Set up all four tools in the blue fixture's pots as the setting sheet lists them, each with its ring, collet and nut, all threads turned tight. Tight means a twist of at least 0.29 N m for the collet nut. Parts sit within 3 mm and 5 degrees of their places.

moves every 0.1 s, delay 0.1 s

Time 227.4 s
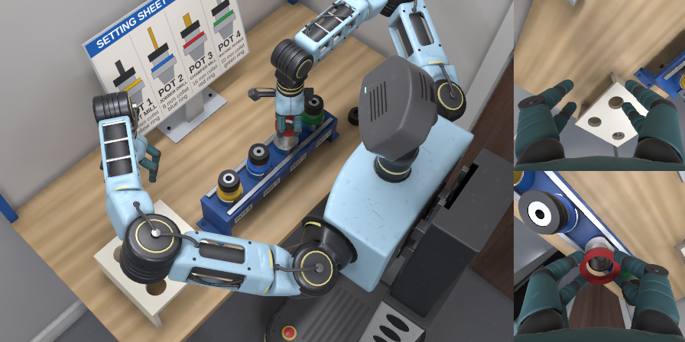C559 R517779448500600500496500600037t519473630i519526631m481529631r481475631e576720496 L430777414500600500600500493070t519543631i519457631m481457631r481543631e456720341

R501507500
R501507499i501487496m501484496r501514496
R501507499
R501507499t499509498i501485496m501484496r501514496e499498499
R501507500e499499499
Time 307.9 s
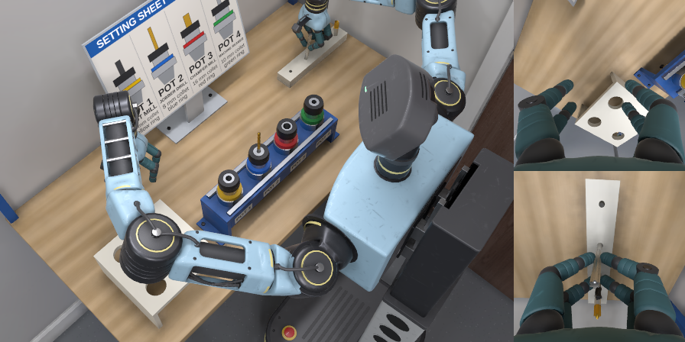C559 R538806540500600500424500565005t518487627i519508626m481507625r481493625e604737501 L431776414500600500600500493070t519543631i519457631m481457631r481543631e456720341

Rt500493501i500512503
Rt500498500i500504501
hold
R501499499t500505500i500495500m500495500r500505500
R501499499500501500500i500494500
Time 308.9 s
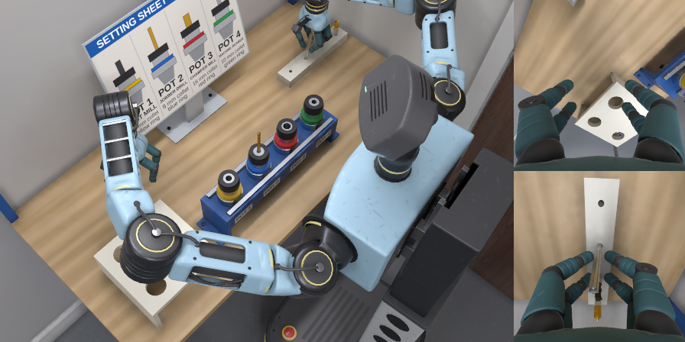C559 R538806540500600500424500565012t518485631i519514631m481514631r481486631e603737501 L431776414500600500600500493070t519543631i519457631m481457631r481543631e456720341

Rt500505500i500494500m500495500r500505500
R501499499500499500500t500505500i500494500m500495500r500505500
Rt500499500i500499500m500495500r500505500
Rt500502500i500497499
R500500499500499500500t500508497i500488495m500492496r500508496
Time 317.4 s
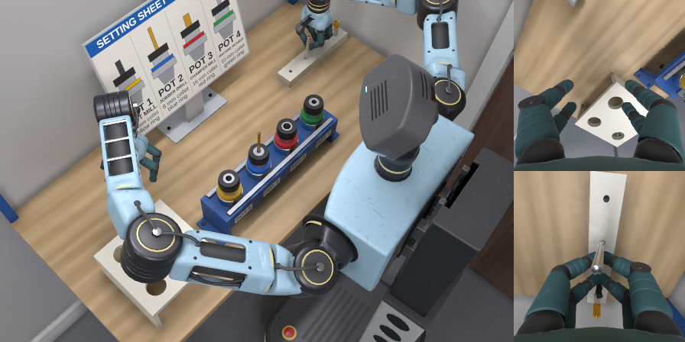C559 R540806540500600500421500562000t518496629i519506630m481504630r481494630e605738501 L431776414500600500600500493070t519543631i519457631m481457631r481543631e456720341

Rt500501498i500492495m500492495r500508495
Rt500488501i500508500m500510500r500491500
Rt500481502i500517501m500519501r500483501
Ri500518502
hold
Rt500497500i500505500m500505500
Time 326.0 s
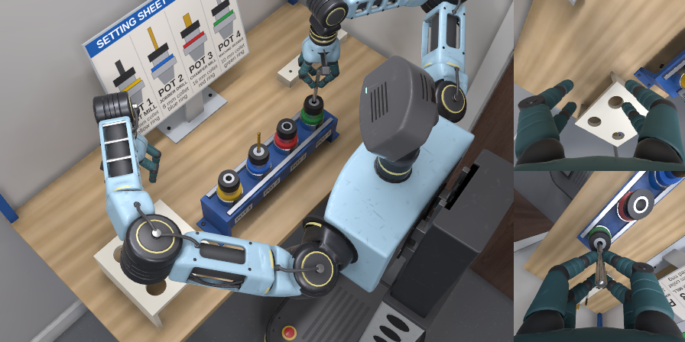C559 R534763470500600500400500495003t518492631i519511631m481505630r481495630e604723498 L431776414500600500600500493070t519543631i519457631m481457631r481543631e456720341

hold
hold
hold
R501497499
R501496500
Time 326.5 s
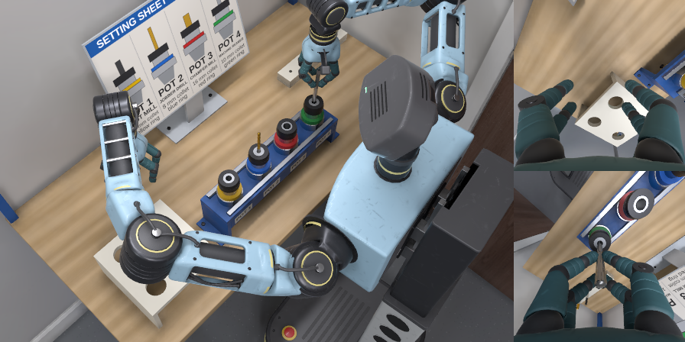C559 R534763470500600500400500495003t518492631i519511631m481505630r481495630e604723498 L431776414500600500600500493070t519543631i519457631m481457631r481543631e456720341

R500496499
hold
hold
R501499498
hold
hold
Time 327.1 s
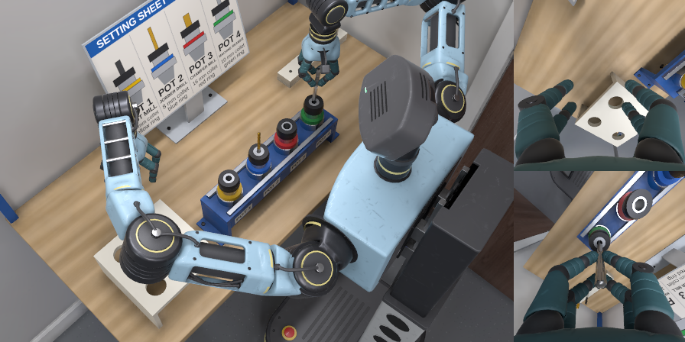C559 R534762470500600500400500495003t518492631i519511631m481505630r481495630e604722498 L431776414500600500600500493070t519543631i519457631m481457631r481543631e456720341

hold
hold
R501502500
R501504500
R501506499
R501506499
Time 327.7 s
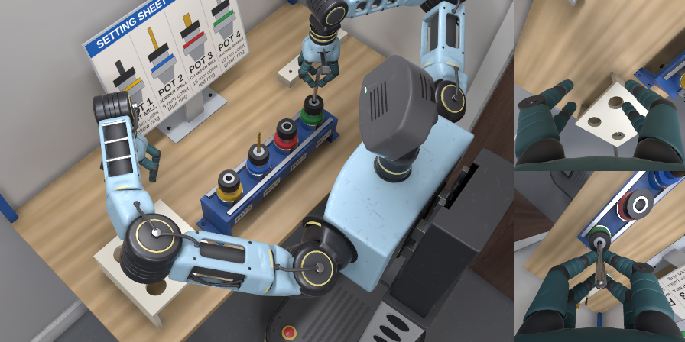C559 R534762470500600500400500495003t518492631i519511631m481505630r481495630e604722498 L431776414500600500600500493070t519543631i519457631m481457631r481543631e456720341

R501507499
R501499500
Rt500514492i500478488
Rt500513493
hold
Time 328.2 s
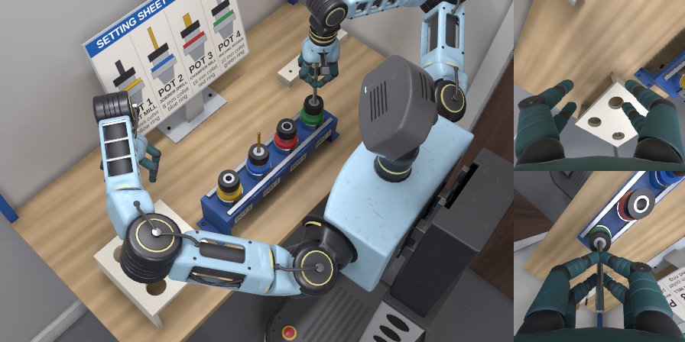C559 R534763470500600500400500495000t518495629i519506629m481505630r481495630e604723498 L431777414500600500600500493070t519543631i519457631m481457631r481543631e456720341

Rt500512494
hold
Ri500482490
R500500499500499500500t500506497i500490495m500489494r500511494
R500500499500496500500t500499500i500500499m500499499r500501499
R499500499500492500500t500498500i500501500m500500499r500500499
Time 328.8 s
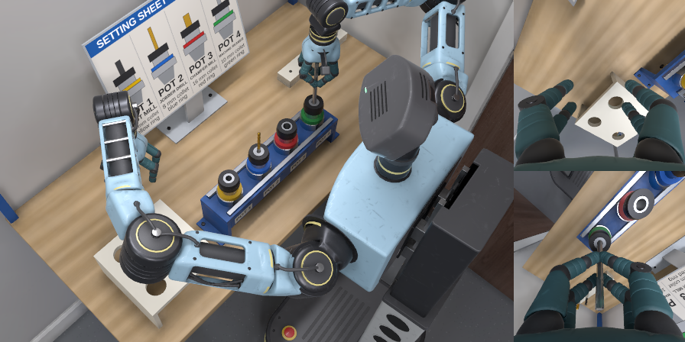C559 R534763470500600500400500494000t518495629i519506629m481506630r481495630e604723498 L431776414500600500600500493070t519543631i519457631m481457631r481543631e456720341

R499499499500487500500i500501500r500500499
R499499499500484500500m500499499
R498499498500481500500t500500502i500501502m500501502r500500502
R498500498500479500500m500501502r500499502
R498500498500478500500t500501501i500499501m500500501r500500501
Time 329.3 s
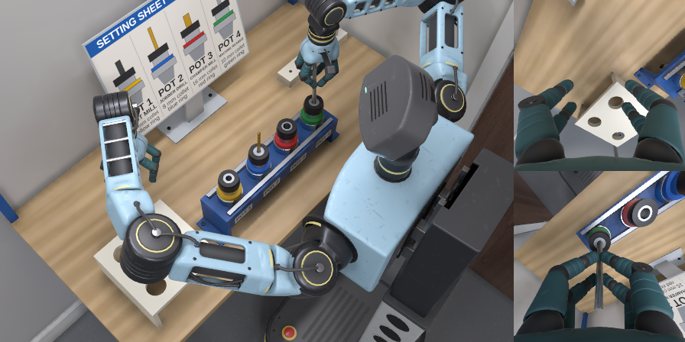C559 R533763470500600500403500475000t518493631i519508630m481508630r481493630e603723499 L431776414500600500600500493070t519543631i519457631m481457631r481543631e456720341

R498500498500478500500t500502500i500497500m500497500r500502500
R498500498500478500500t500504498i500495497m500495497r500506497
R498499498500479500500t500510495i500486493m500486493r500515493
R498499498500480500500t500512494i500483491m500483491r500517491e497498500
R499499498500482501500t500504498i500494497m500494497r500507497
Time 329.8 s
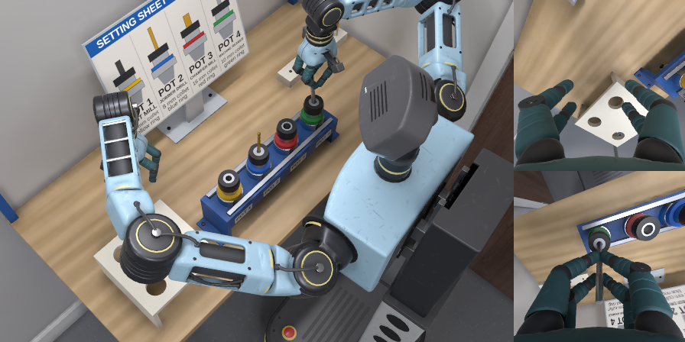C559 R532763469500600500415500447000t518495630i519506630m481506630r481495630e601724499 L431776414500600500600500493070t519543631i519457631m481457631r481543631e456720341

R499500498500484501500t500501499i500498499m500498499r500502499
R500500499500487500500
R500500499i500498499m500498499
hold
hold
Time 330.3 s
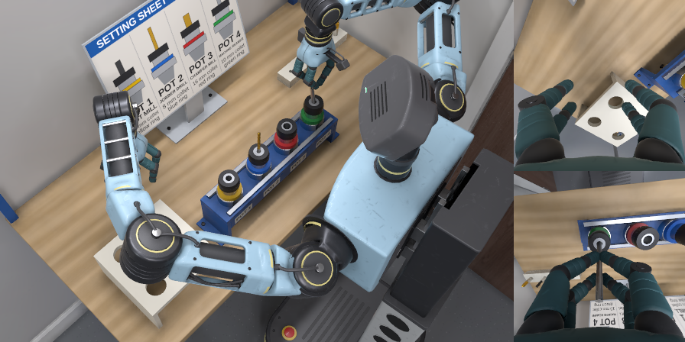C559 R532763469500600500427500432000t518494630i519507630m481507630r481494631e601724499 L431776414500600500600500493070t519543631i519457631m481457631r481543631e456720341

hold
R503499498
R504499496
R506499495
R507500494
R507500493
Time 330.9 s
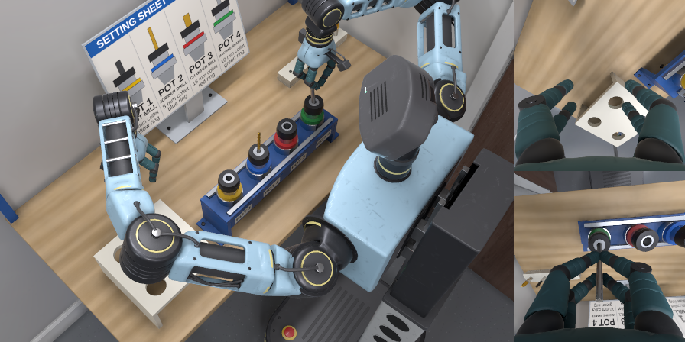C559 R533763468500600500427500432000t518494630i519507630m481507630r481494631e601724499 L431776414500600500600500493070t519543631i519457631m481457631r481543631e456720341

R506500493m500497499
R505499494
R505499495
R504499496
R504500497
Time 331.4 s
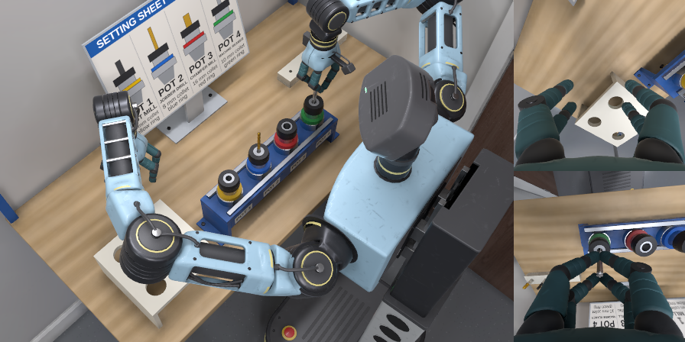C559 R535763466500600500427500432000t518494630i519507630m481507630r481494631e602724499 L431776414500600500600500493070t519543631i519457631m481457631r481543631e456720341

R503500497
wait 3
Ri500497499
hold
hold
Rt500498501i500501500m500500499r500500499
Rt500484503i500515502m500514502r500485502
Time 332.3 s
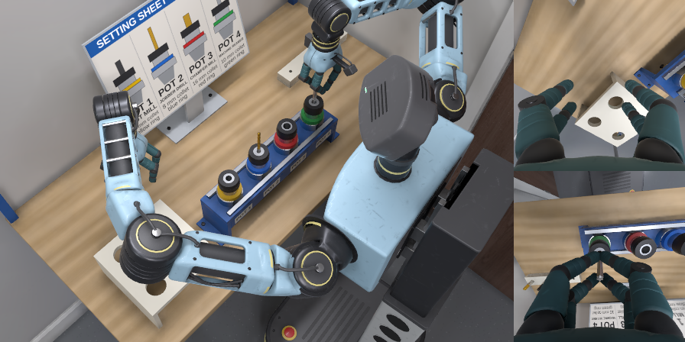C559 R535763465500600500427500432000t518494630i519507630m481507630r481494631e602724499 L431776414500600500600500493070t519543631i519457631m481457631r481543631e456720341

Rt500470502i500530502m500530502r500469502
Rt500467499i500533500m500533500r500466500
Rt500478498m500524499
hold
R501499499501499501500i500504499r500495499
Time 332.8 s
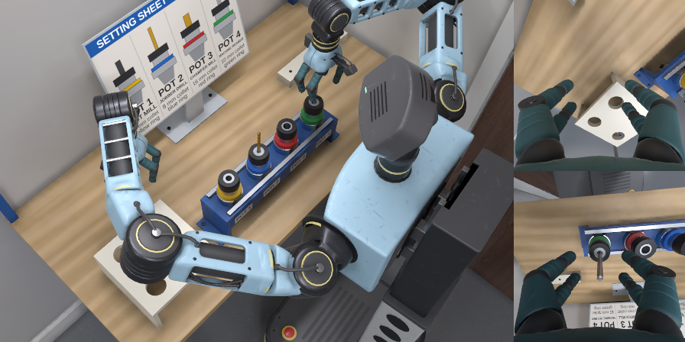C559 R535763465500600500427500432065t518459631i519540631m481539632r481460631e602724499 L431776414500600500600500493070t519543631i519457631m481457631r481543631e456720341

R502499499501501501500r500499500
R504500497505510504500
R506501495509521506500
R506506492513531509500
R505511489516536509500e492486497
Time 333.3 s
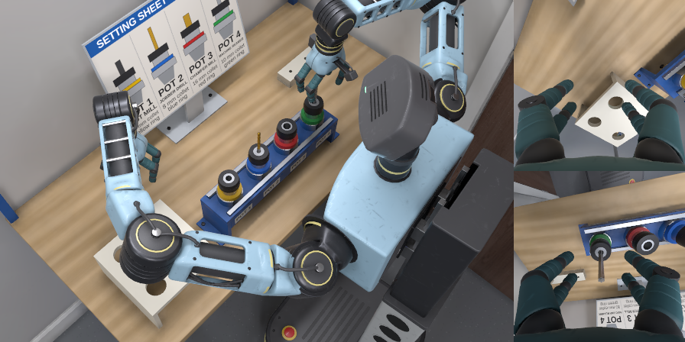C559 R536763465496600506419501442068t518457631i519542631m481542631r481458631e603723499 L431777414500600500600500493070t519543631i519457631m481457631r481543631e456720341

R502517487517536508500
R500522487517534506500
R497524489515529505500
R496526492512523503500
R496526496508515502500t500501500
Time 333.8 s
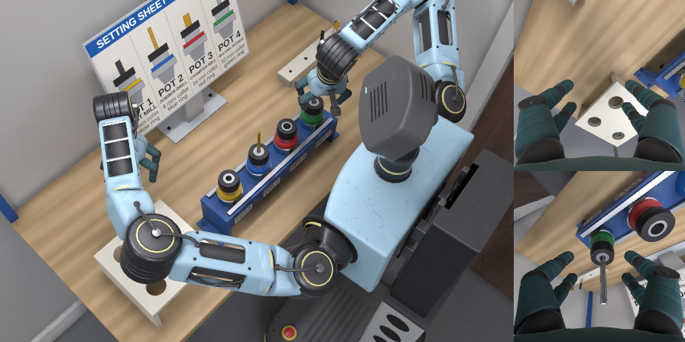C559 R536771461496595531401501485068t518457631i519542631m481542631r481458631e595717497 L430777414500600500600500493070t519543631i519457631m481457631r481543631e456720341

R497526499
R498525501501503501500
R498523502
R499518501
R499513501
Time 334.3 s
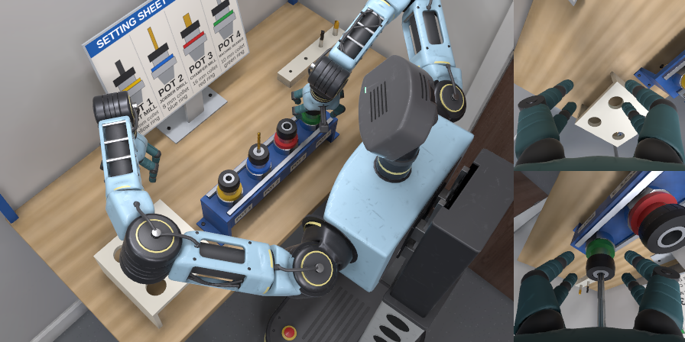C559 R535781461498593536400500495068t518458631i519542631m481542631r481458631e586718497 L431776414500600500600500493070t519543631i519457631m481457631r481543631e456720341

R500508500
hold
hold
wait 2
Rt500512500i500488500m500488500r500512500
hold
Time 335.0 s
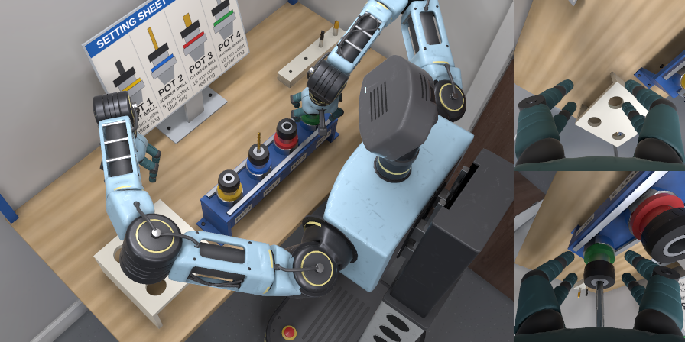C559 R535784461498593536400500495068t518458631i519542631m481542631r481458631e586720498 L431776414500600500600500493070t519543631i519457631m481457631r481543631e456720341

Rt500512500i500488500m500488500r500512500
Rt500504500i500492500m500492500r500508500
Rt500509498i500486497m500486497r500514497
Rt500520494i500470490m500469489r500532489
Rt500530487i500458477m500454476r500547475
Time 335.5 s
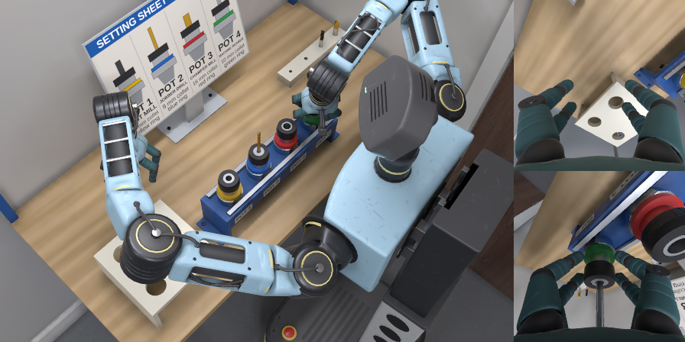C559 R535784461498593536400500495038t518473631i519526631m481530631r481470631e586720498 L431776414500600500600500493070t519543631i519457631m481457631r481543631e456720341

Rt500525488i500465478m500452473r500548473
Rt500486506i500519508m500494500r500506500
Rm500494500r500506500
R500500500500504500500i500521509m500492500r500508500
R498500500500512500500m500490500r500510500
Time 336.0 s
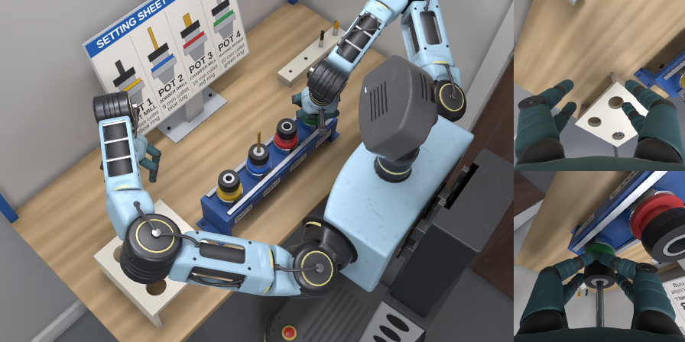C559 R535784461498593536400500495014t518482630i519512627m481530631r481470632e586720498 L431776414500600500600500493070t519543631i519457631m481457631r481543631e456720341

R497500500500519500500m500489499r500511499e487495496
R496500500500524500500m500488499r500513498
R496501501500526500500m500487498r500514497
R496501501500526500500m500486497r500515497
R496501501500526500500m500485497r500516496
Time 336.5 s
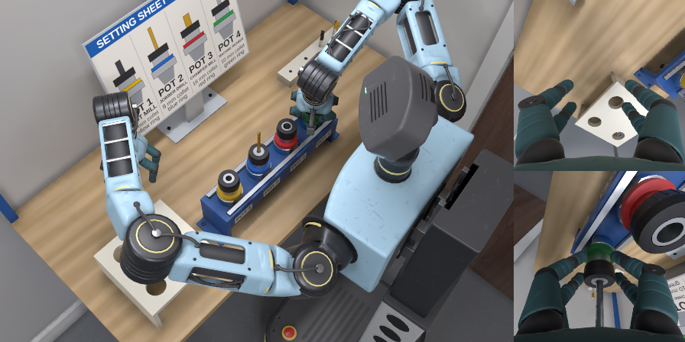C559 R533783461507593536402500518031t518476631i519523631m481529633r481470633e581719496 L430777414500600500600500493070t519543631i519457631m481457631r481543631e456720341

R497501502500526500500m500484496r500517496
R497501502500526500500m500483496r500518495
R497501503500526500500m500482495r500519495
R497501503500526501500m500481495r500520494
R497500503500527501500m500479494r500521494e496499499
